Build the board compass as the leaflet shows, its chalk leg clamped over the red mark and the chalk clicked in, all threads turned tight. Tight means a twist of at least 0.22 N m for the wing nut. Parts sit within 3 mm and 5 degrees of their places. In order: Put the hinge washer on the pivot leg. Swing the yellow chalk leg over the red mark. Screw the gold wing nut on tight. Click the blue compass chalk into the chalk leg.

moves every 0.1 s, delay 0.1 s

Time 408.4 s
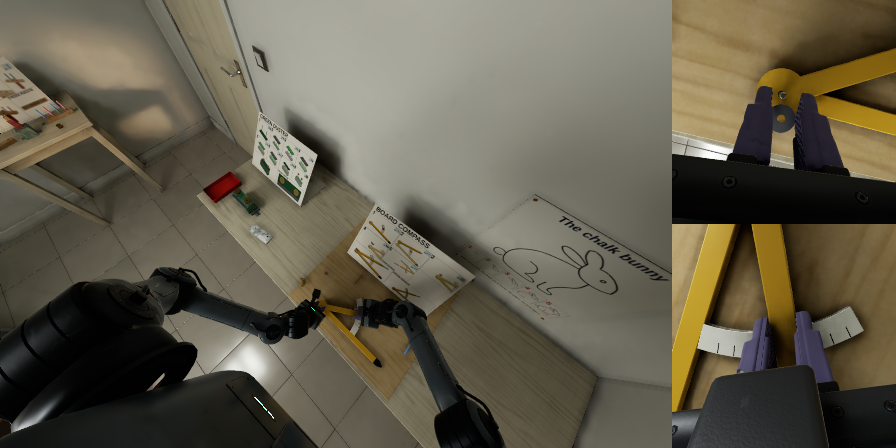C563 R518747267459591508520500598021e559638204 L481739273526591533579500439021e395640271

L506501509
L505502507
L503504504
L501506501
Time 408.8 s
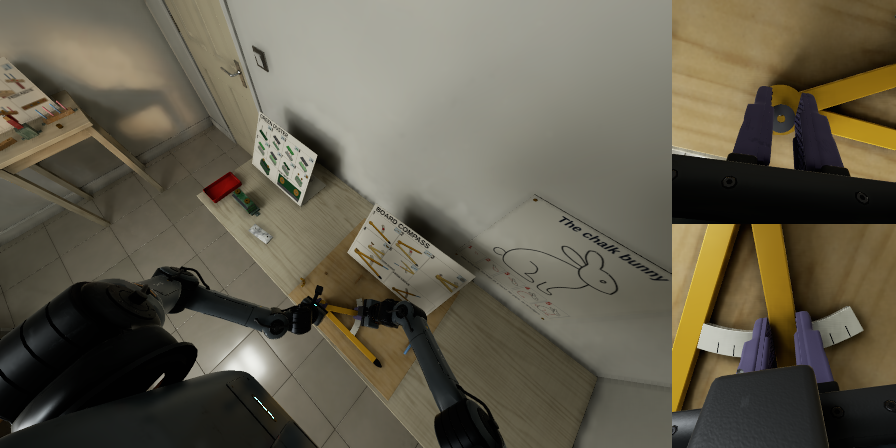C563 R518747267459591508520500598021e559638204 L483740276525591533579500439021e396641271

L500506500
L500507500
L500507500
L500506500
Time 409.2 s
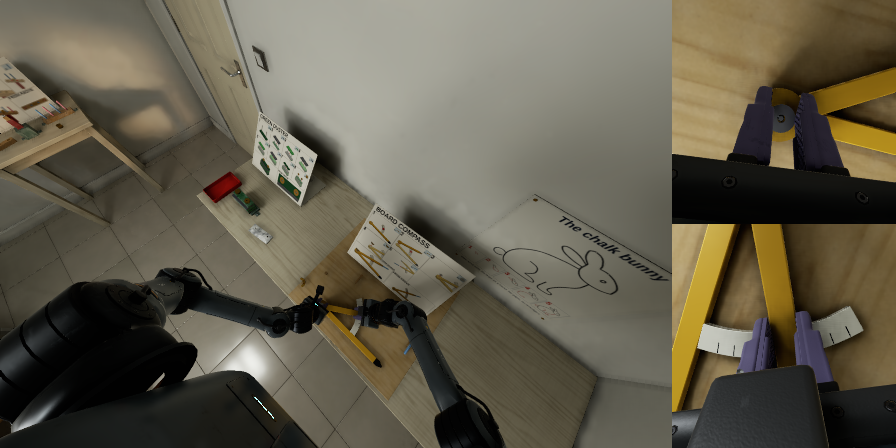C563 R518747267459591508520500598021e559638204 L484743276526591533579500439021e398641271

L500504500
hold
hold
L500500500501501500530
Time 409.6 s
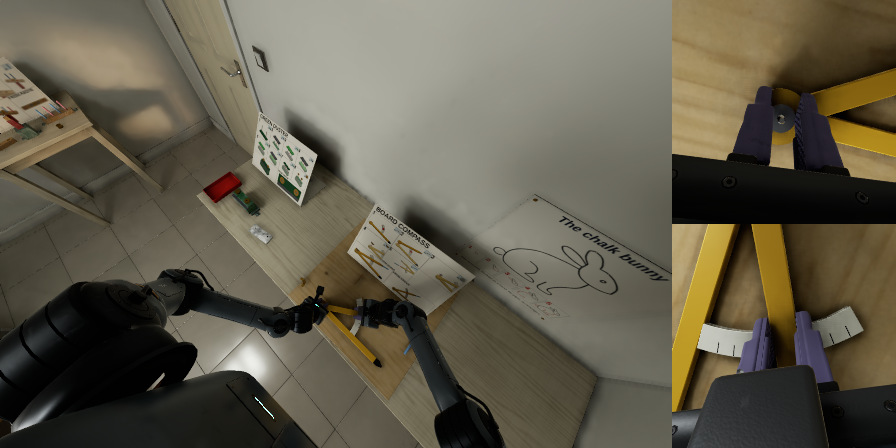C563 R518747267459591508520500598021e559638204 L484745276525591533579500439021e398642270

hold
L500500500500500500500
hold
hold
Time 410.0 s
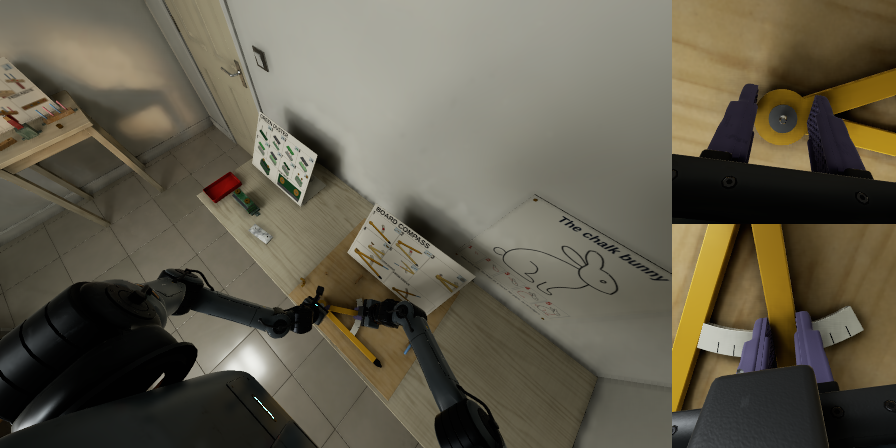C563 R518747267459591508520500598021e559638203 L484744277526591534579500439050e398642270

hold
L499499500
L498495501499498499500e493499497
L496490502498495497500
L492485504495489494500
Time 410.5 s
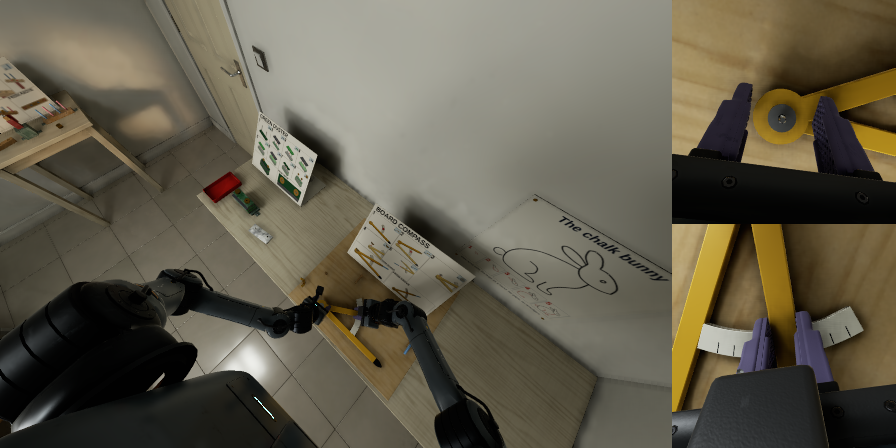C563 R518747267459591508520500598021e559638203 L483743277526591533580499440051e397642270

L488482508492483490500
L484483510489476486500
L482487510486472483500
L480490512484470482500
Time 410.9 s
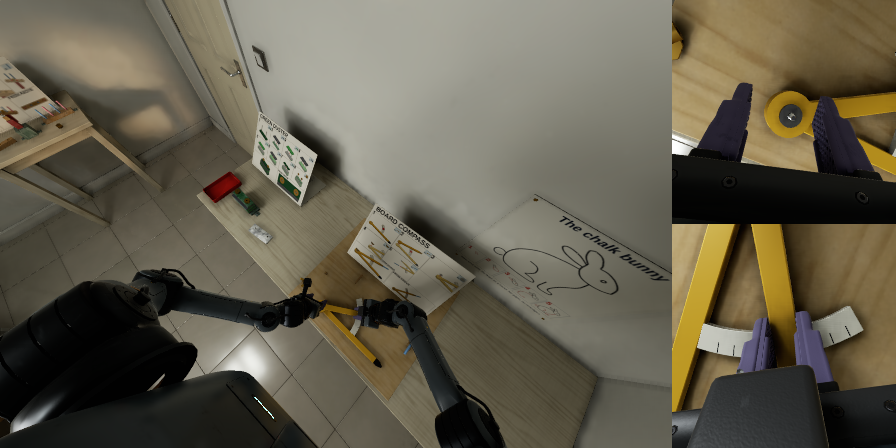C563 R518746267459591508520500598021e559638203 L478736279531590530591481463051e387636269

L478493514483469483500
L477495514482469483500
L477496514481470484500
L476498515480470484500
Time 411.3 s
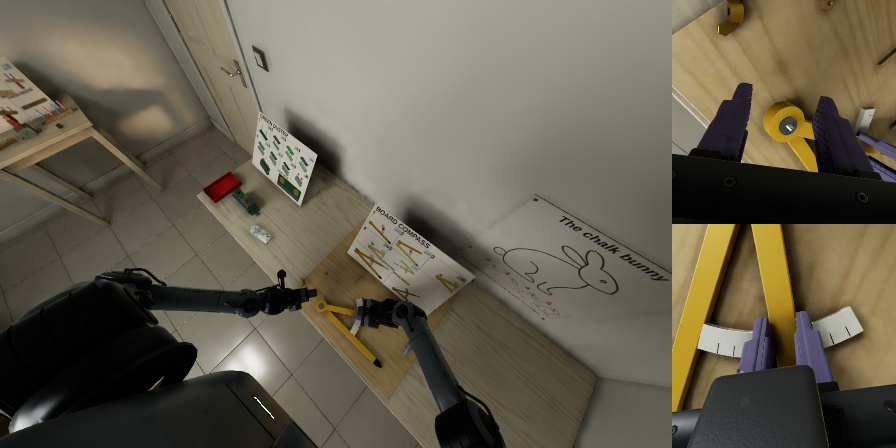C563 R518746267459591508520500598021e559638203 L468732286544587524585452521051e373626266

L477500515479470485500
L478502514477471485500
L480502514477472486500
L481504513476472487500
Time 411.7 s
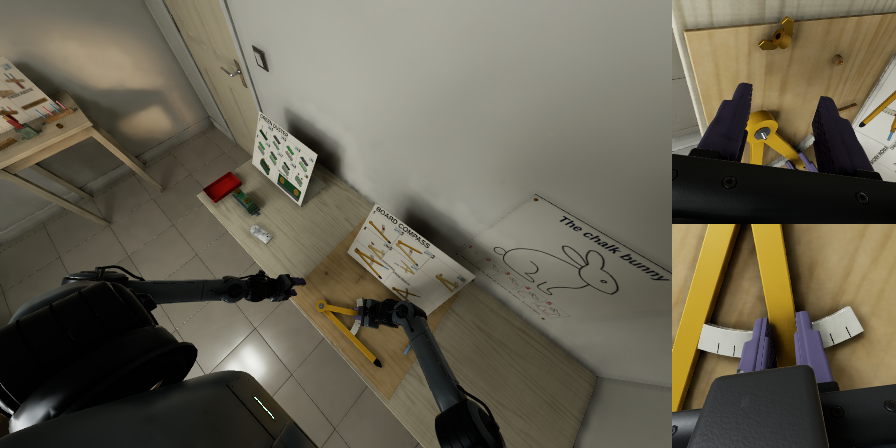C563 R518746267459591508520500598021e559638203 L459732291553583518557450565051e368622265

L484505511475472487500
L488505510474473487500
L491506508474474488500
L494506507476476490500
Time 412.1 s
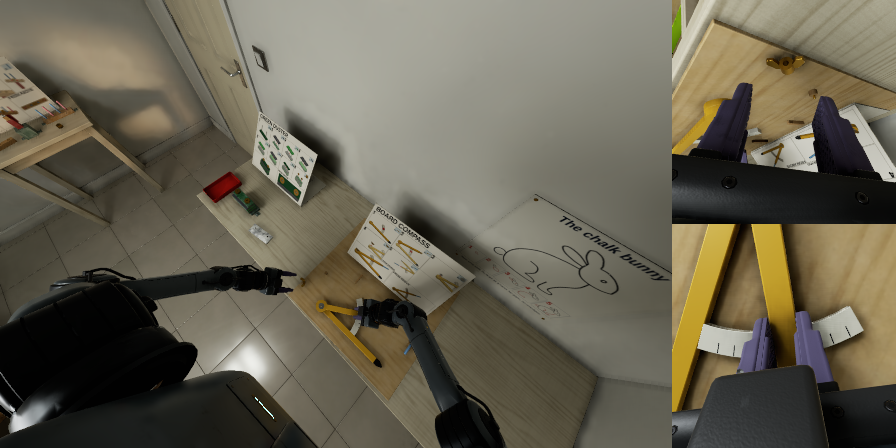C563 R518746267459591508520500598021e559638203 L452734297563577512514474596051e367622263

L498505505478480491500
L500504503484486493500
L501502501490491496500
L500501500495496499500
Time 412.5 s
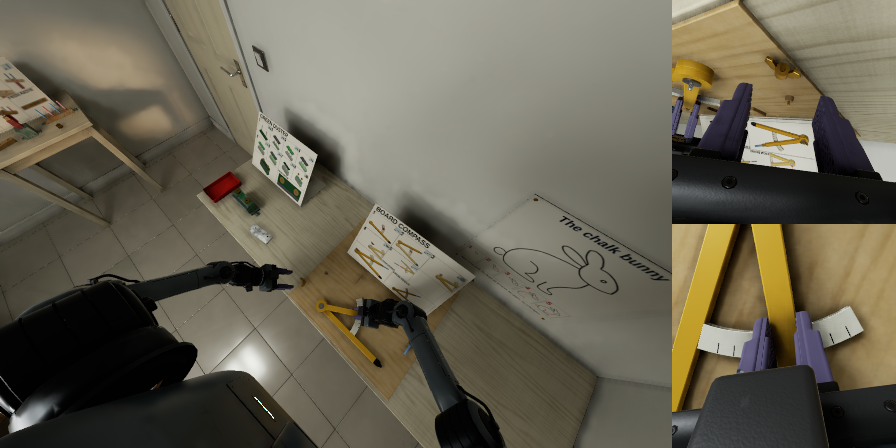C563 R518746267459591508520500598021e559638203 L450736299570571508482506598051e370626260

hold
L500500501500500500500
hold
L501501500
L504503500501500500500
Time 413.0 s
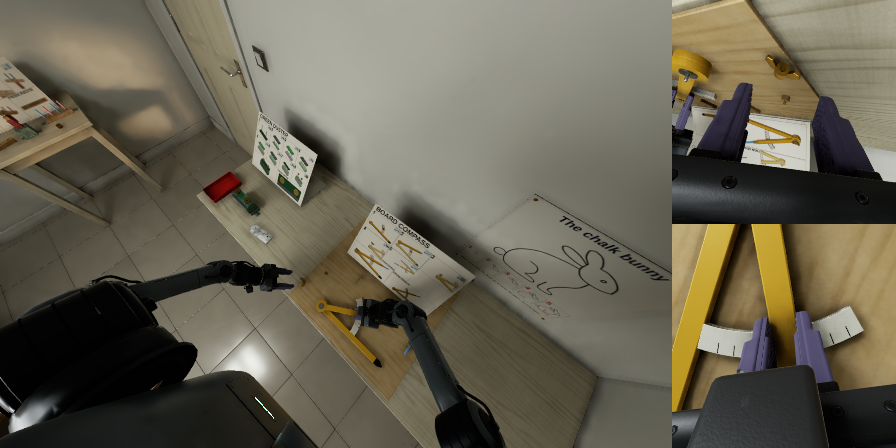C563 R518746267459591508520500598021e559638203 L450737299571570508478511597051e371626260

L508506499502501501500
L515510499504502501500
L520512501506502501500
L520514501505502501500
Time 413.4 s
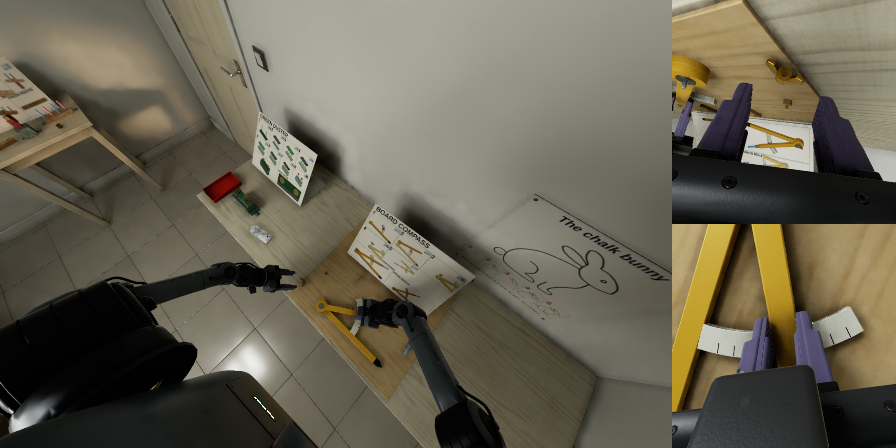C563 R518746267459591508520500598021e559638203 L455740299570571510480506598051e375631259

L517515501504501501500
L512514502503501501500
L507512501
L504509501
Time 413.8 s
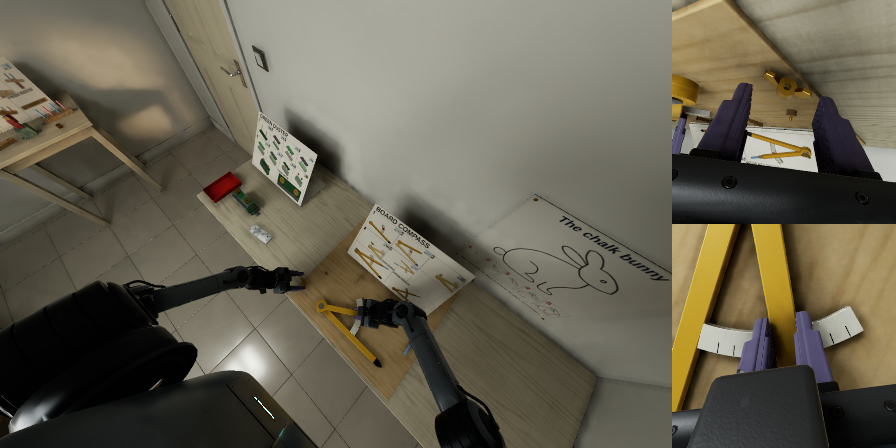C563 R518746267459591508520500598021e559638203 L462746299570571512482501598051e381635259

L502505500
hold
L499501500
hold
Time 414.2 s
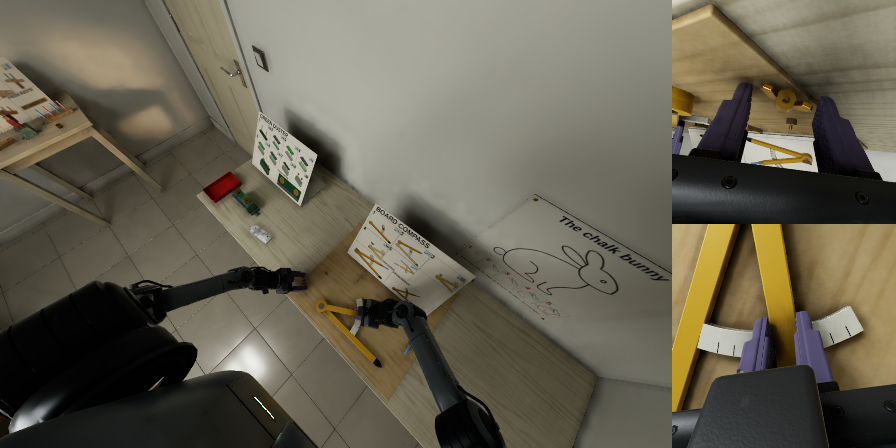C563 R518746267459591508520500598021e559638203 L463748300569571512482501598051e383637260

hold
L500500500501500500487
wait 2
L500501500
hold
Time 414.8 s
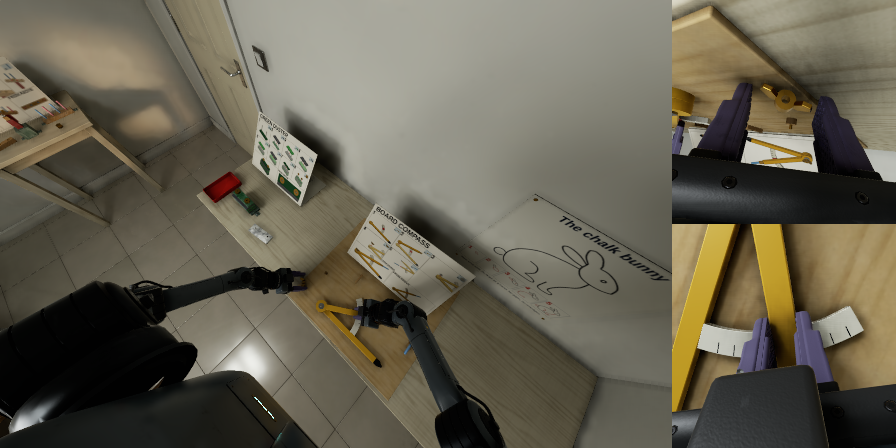C563 R518746267459591508520500598021e559638203 L463748300570571513482500598051e383637260

hold
L500498501499499500500
L501494500498498500500
L502488498495495499500
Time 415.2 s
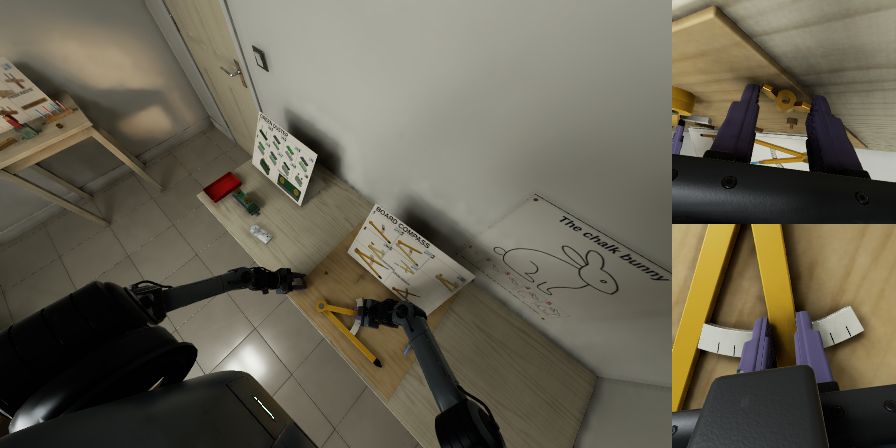C563 R518746267459591508520500598021e559638203 L463748300570571512482501598040e383637260

L503483496490490498500
L505482494484484498500
L506483492479479496500
L508485489475475495500
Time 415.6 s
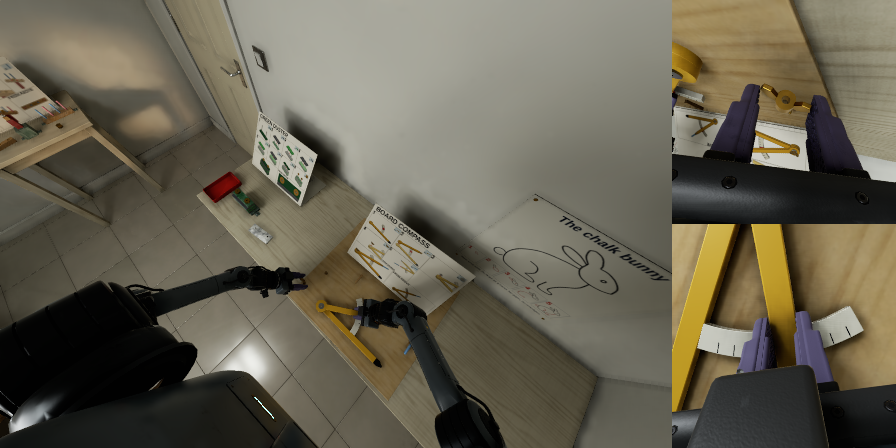C563 R518746267459591508520500598021e559638203 L464740297569571512463520591040e379635254

L508488489474474496500
L509491488474474496500
L510492488474474495500
L510494487473474495500
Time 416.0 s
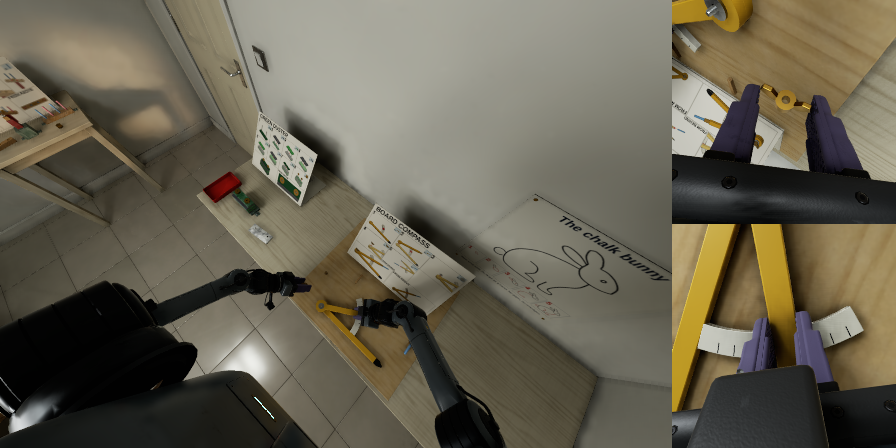C563 R518746267459591508520500598021e559638203 L467736293569571511438550561040e379636246

L510496486473474495500
L511497485474474496500
L511498485474474496500
L510499486474474496500
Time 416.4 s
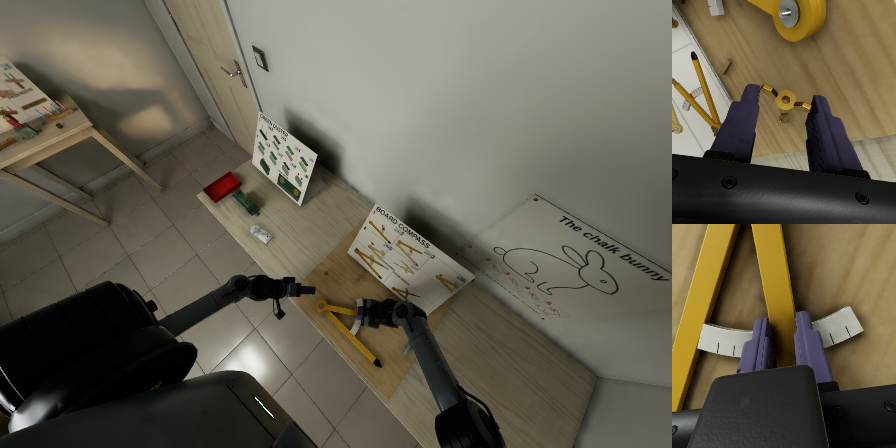C563 R518746267459591508520500598021e559638203 L472734287570571510428569508040e384638235

L510500487474474496500
L510501487473474496500
L510502487473474496500
L508503488474474496500
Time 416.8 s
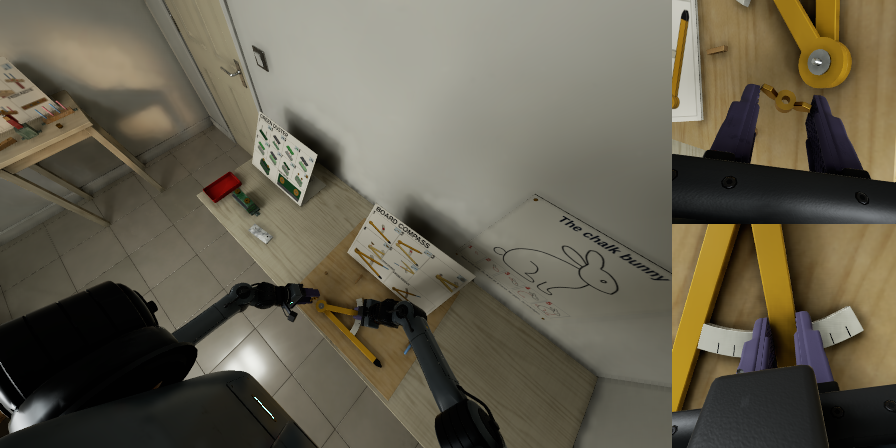C563 R518746267459591508520500598021e559638203 L476734281570571510441565452040e391641225

L507503489474474496500
L507504491473474496500
L506504493473474497500
L505505495475475497500
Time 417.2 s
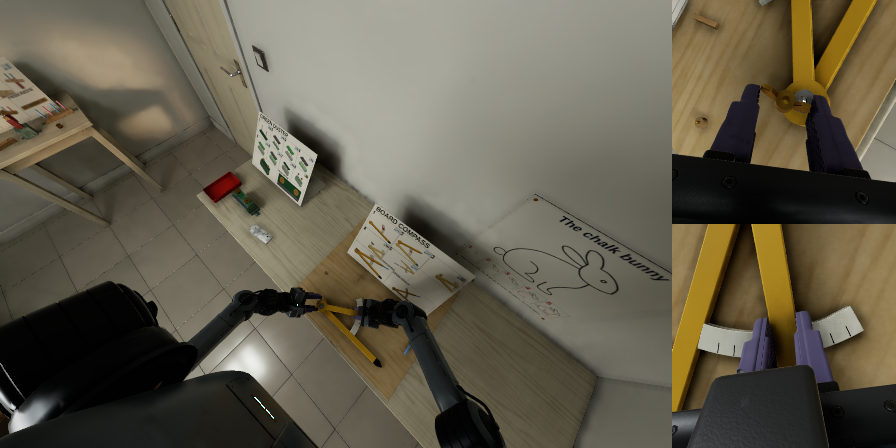C563 R518746267459591508520500598021e559638203 L480735276571570509472539412040e401643217

L503507496477477497500
L502507497482482498500
L501508498488488499500
L500507500493493499500
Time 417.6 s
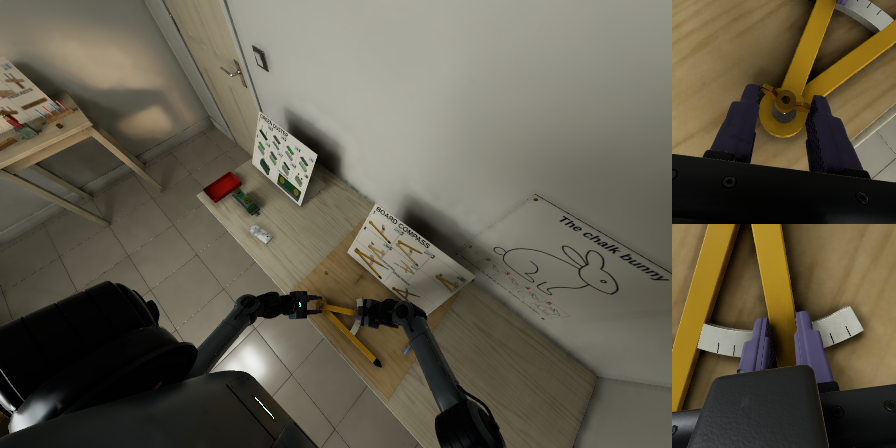C563 R518746267459591508520500598021e559638203 L481738274570571509506506400040e409644213

L500505500
L500503500
hold
hold
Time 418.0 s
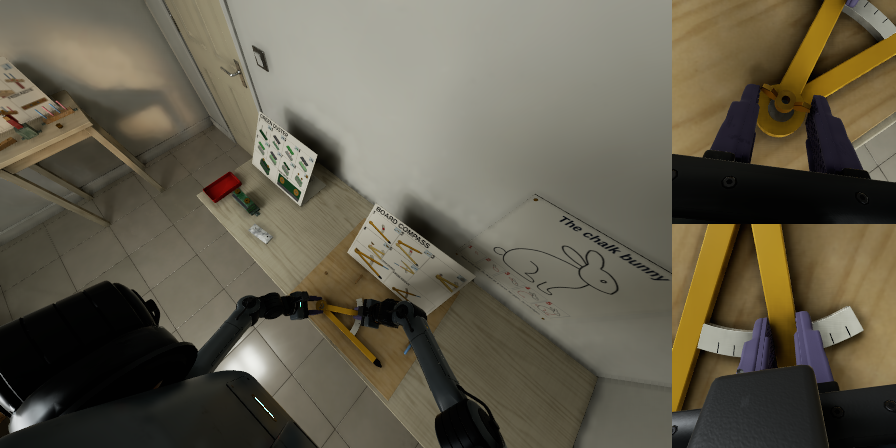C563 R518746267459591508520500598021e559638203 L481740274570570509512500401040e411645213

hold
L500501500
L500502500
L500503500
L500503500
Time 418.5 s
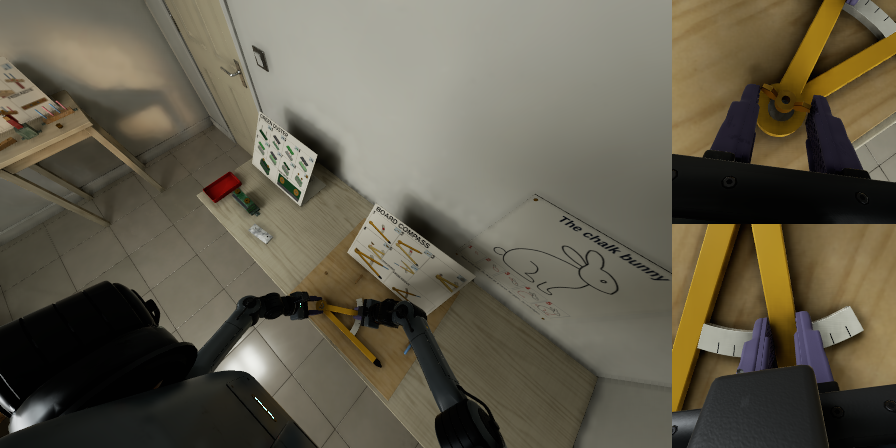C563 R518746267459591508520500598021e559638203 L481741274570571509512500401040e411645214

L500504500
L500504500
L500504500
L500504500
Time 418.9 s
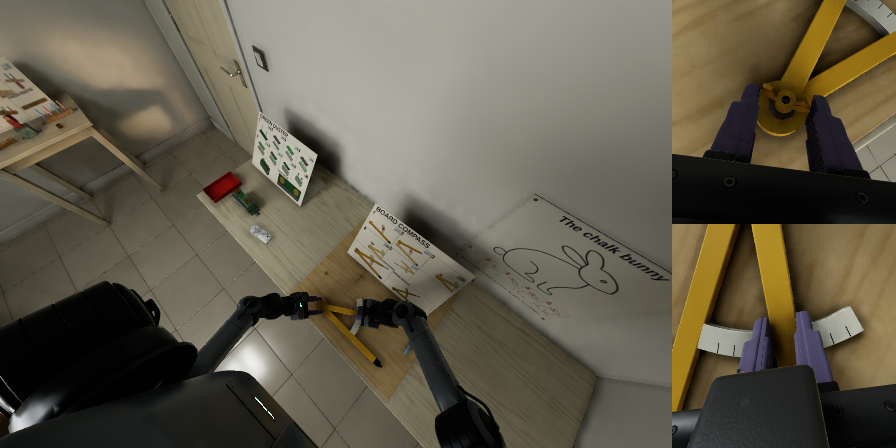C563 R518746267459591508520500598021e559638203 L481743274570570509512500401040e411645215

hold
hold
L500501500499500500514
hold
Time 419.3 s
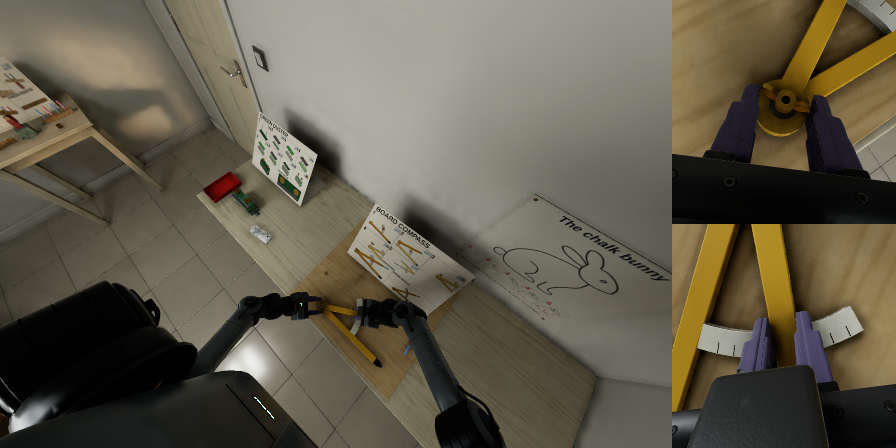C563 R518746267459591508520500598021e559638203 L481743274571570509512500401040e411645215

hold
hold
hold
hold
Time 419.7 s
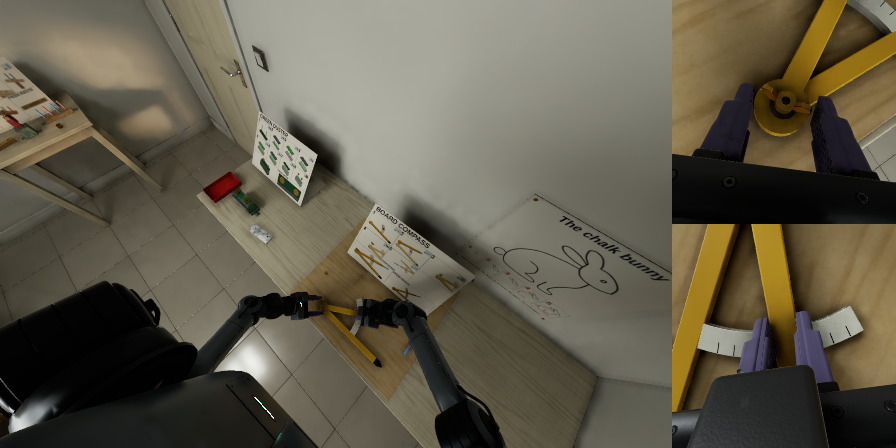C563 R518746267459591508520500598021e559638203 L481743274571570508512500401054e411646215

hold
L500496500
R500501500 L500491500502502501500
L500487499507508505500
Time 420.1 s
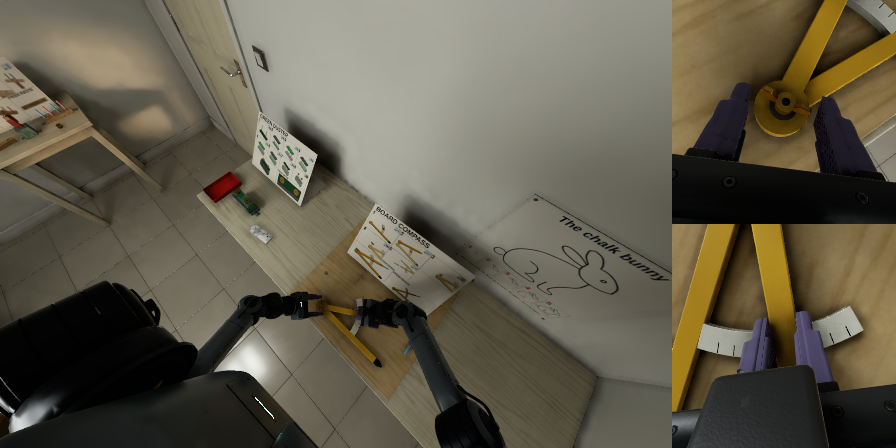C563 R518746267459591508520500598021e559638203 L481742274570571508511501401054e411645214

R500502500 L501485500512514510500
R500503500 L500488500517522515500
R500504500 L500492500520530518500
L500495501520534519500e479499517
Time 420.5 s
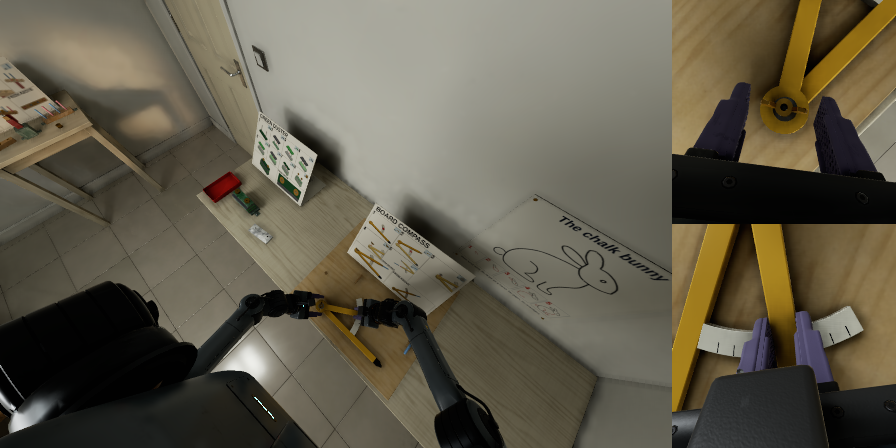C563 R518747267459591508520500598021e559638204 L482737274559581506483520404054e407643212

L500496501518535519500e480501525
L500498501516537519500e483504532
L500500500514538519500
L500500500511539519500
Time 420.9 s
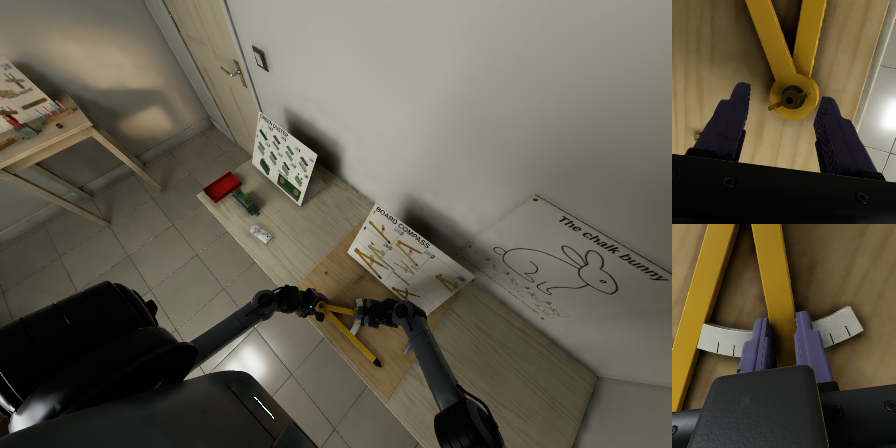C563 R518747267459591508519500598021e559638204 L482736274536593503428530437054e399644223

L500501500508540518500
L500502501505540517500
L500502501503536516500
L500502501501527512500
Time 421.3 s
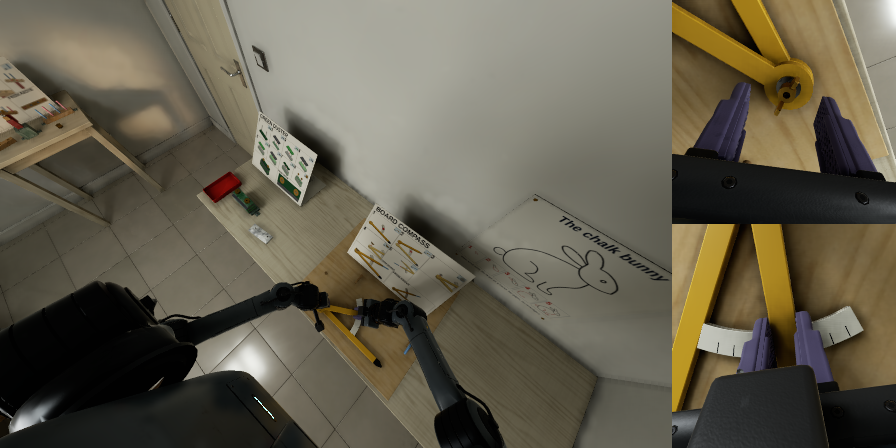C563 R518747267459591508519500598021e559638204 L482736274510599501401510493054e399647241

L500501500500518508500
L500500499500509504500
L500500500
hold
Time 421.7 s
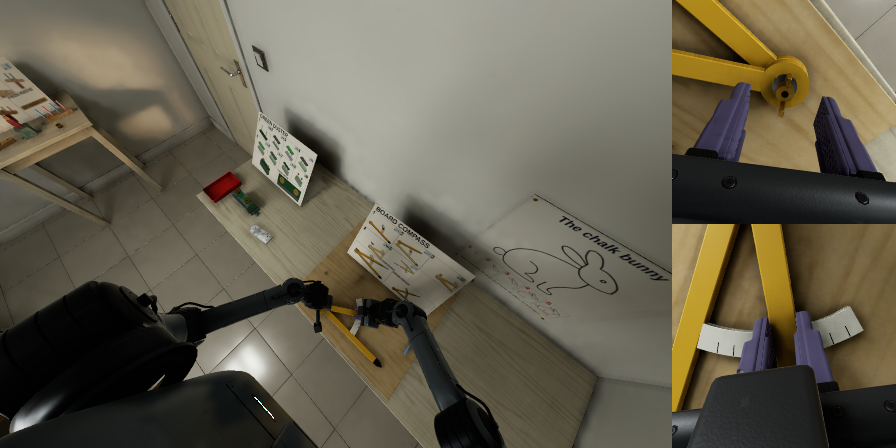C563 R518747267459591508519500598021e559638204 L482737274500600500401500517054e404648248

hold
L500503500499500500460
L500505500e502500506
L500506500500500500500e500499507
L499506501
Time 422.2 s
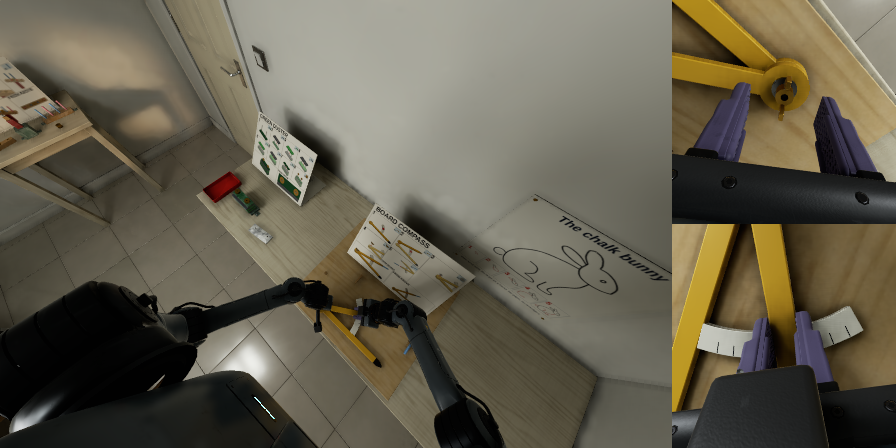C563 R518747267459591508519500598021e559638204 L482738274500600500401500517054e405648250

L499506500
L500505500500504500500
L500503500500525500500
L500501501500547500500
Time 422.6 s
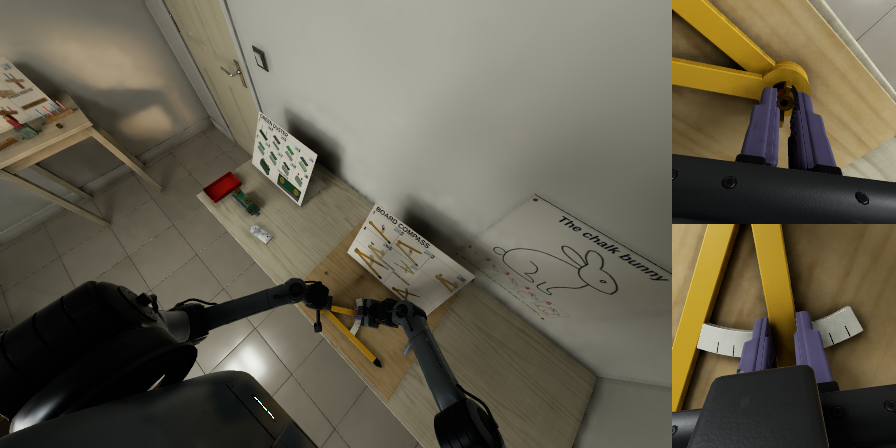C563 R518747267459591508519500598021e559638204 L482741274500600500402500519014e405648251

L500500502500557500500
L500500500500559500500e504491543
L501500500500558500500
L501500500499558500500
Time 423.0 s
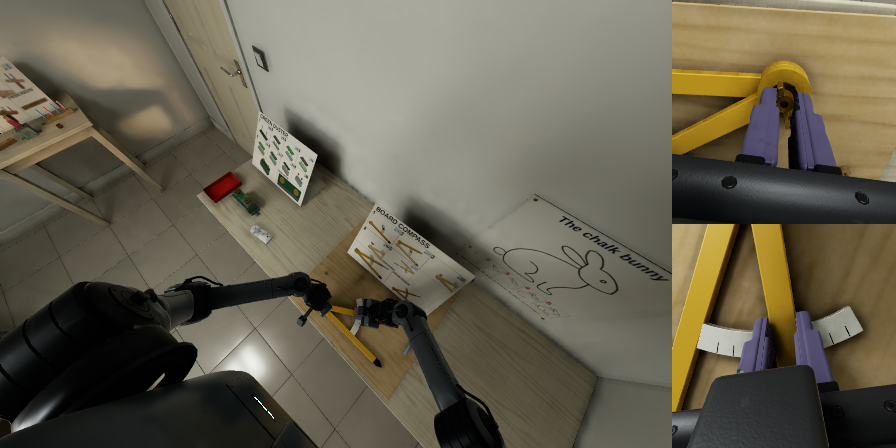C563 R518747267459591508519500598021e559638204 L482741274500600501455499589015e407644272

L500499499499559500500
L500499499500559500500
L500500499500558500500
L500500500500558500500
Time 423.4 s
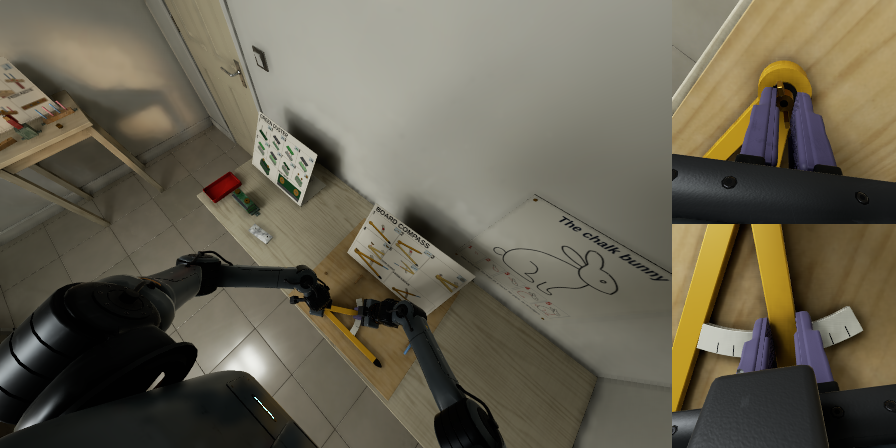C563 R518747267459591508519500598021e559638204 L482741274500600501531500595014e410641283

L500500500500558500500
L500500500500558500500
L500500500500558501500
L500500500500558501500
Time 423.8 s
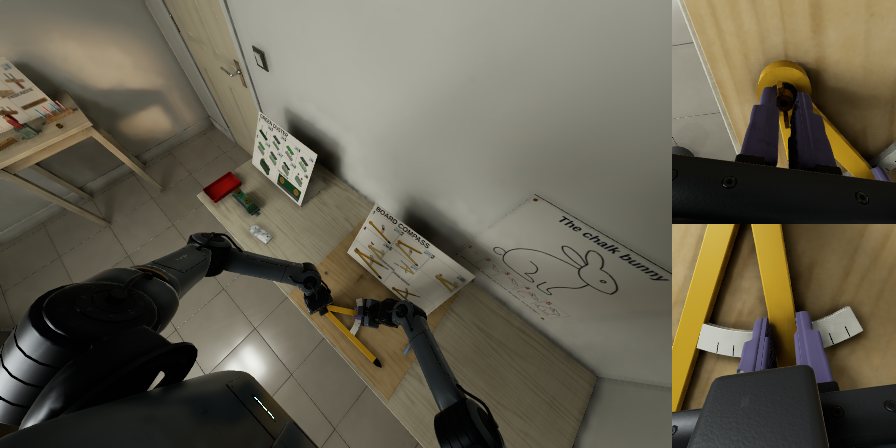C563 R518747267459591508519500598021e559638204 L482741274500600500594499535015e416635294

L500500500500558500500
L500500500500558500500
L500499500500558500500
L500499500500558500500e522484517
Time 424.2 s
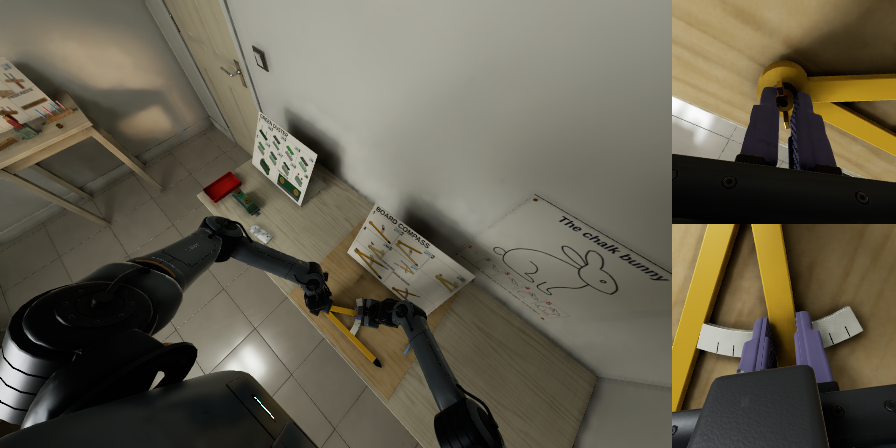C563 R518747267459591508519500598021e559638204 L482741274500600500580500440015e425628303

L501500500500559500500
L501500500499559500500
L500500499499558500500
L500499499500550500500
